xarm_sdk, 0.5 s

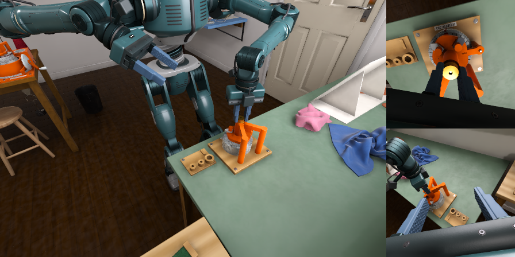R 428 -244 367, 61 57 -55, 68 -73 0, 80. L 476 -8 152, 0 0 -100, 44 90 0, 25. Base. Camera 852 -420 570, -66 38 -65, 52 85 -3
right.set_servo_cartesian([427.8, -244.1, 367.5, -179.7, -56.7, 42.8])
right.set_gripper_position(615)
left.set_servo_cartesian([476.5, -8.2, 151.5, 179.8, 0.2, 153.9])
left.set_gripper_position(191)
base.move(0.0, 0.0, 0.0)

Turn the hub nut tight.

right.set_servo_cartesian([427.8, -244.0, 367.5, -179.7, -56.7, 42.8])
left.set_servo_cartesian([476.3, -7.1, 150.5, 179.6, -0.4, 150.1])
left.set_gripper_position(307)
base.move(0.2, 0.0, 0.0)
